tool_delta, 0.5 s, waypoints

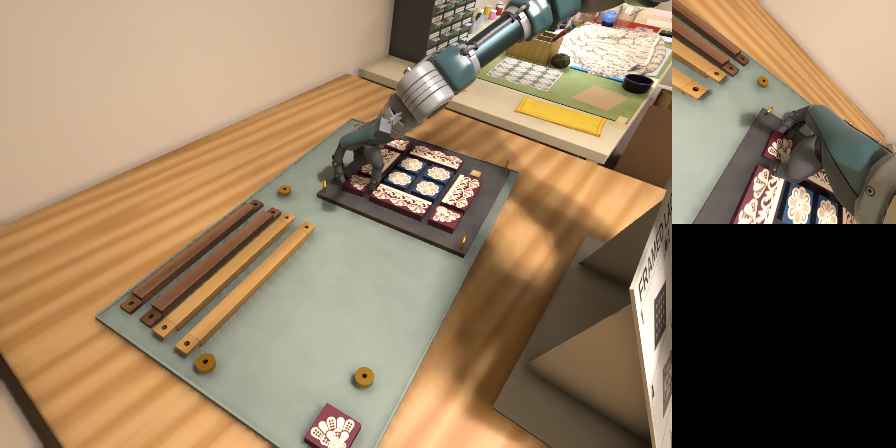R 59 484 677, 3 100 -5, -84 5 54, 46, tips 15 17 124, 24 77 125, 6 78 125, -10 41 56, -22 41 51. Base. Camera 522, 2 66 75, 100 -3 0

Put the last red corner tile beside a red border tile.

R540479464499500500506t500497500i500503500m500503500r500499504l500499503 B500500500
